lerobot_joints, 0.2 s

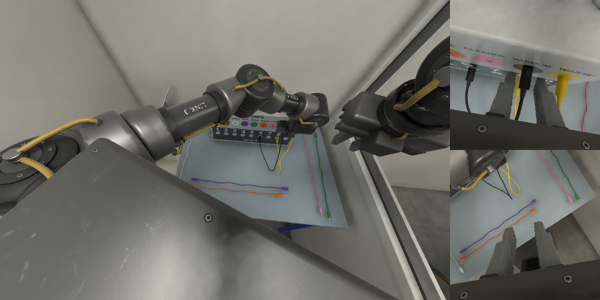R joints 141 16 -99 137 -67 20 33, 388 -109 1352, 34 0 -94, 0 -100 0, 25. L joints 84 -15 -116 50 -67 -24 0, 671 2 1031, 53 21 -82, 37 -93 0, 25. Torso joints 929. Base. Head 28 58. Camera 110 32 1610, 46 25 -85, 47 -88 0
{"right_j1.pos": 140.9, "right_j2.pos": 16.1, "right_j3.pos": -99.1, "right_j4.pos": 137.4, "right_j5.pos": -67.5, "right_j6.pos": 19.6, "right_j7.pos": 33.0, "right_grip.pos": 22, "left_j1.pos": 83.7, "left_j2.pos": -15.3, "left_j3.pos": -116.3, "left_j4.pos": 49.6, "left_j5.pos": -67.2, "left_j6.pos": -24.3, "left_j7.pos": 0.4, "left_grip.pos": 22, "t1.pos": 928.9, "forward.pos": 0.0, "left.pos": 0.0, "turn_left.pos": 0.0, "pan.pos": 28.0, "tilt.pos": 58.3}

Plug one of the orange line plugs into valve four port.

{"right_j1.pos": 141.0, "right_j2.pos": 16.0, "right_j3.pos": -99.1, "right_j4.pos": 137.4, "right_j5.pos": -67.5, "right_j6.pos": 19.7, "right_j7.pos": 33.1, "right_grip.pos": 22, "left_j1.pos": 86.0, "left_j2.pos": -12.8, "left_j3.pos": -113.8, "left_j4.pos": 57.7, "left_j5.pos": -72.0, "left_j6.pos": -26.3, "left_j7.pos": 6.4, "left_grip.pos": 22, "t1.pos": 928.9, "forward.pos": 0.3, "left.pos": 0.0, "turn_left.pos": 0.0, "pan.pos": 28.0, "tilt.pos": 58.1}
